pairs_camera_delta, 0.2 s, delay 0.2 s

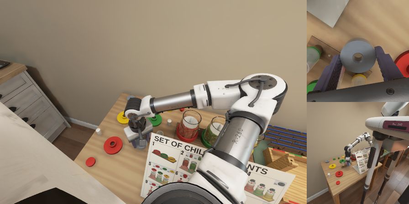R -58 187 625, 3 72 69, -87 36 -34, 56. Base. Camera 672, 0 -69 -73

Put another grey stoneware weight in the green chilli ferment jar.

position x=+49 y=-86 z=-45 rotation rx=+0.1 ry=-7.5 rz=-8.6 grip=-10 | base forward=+0 left=+0 turn_left=+0.0
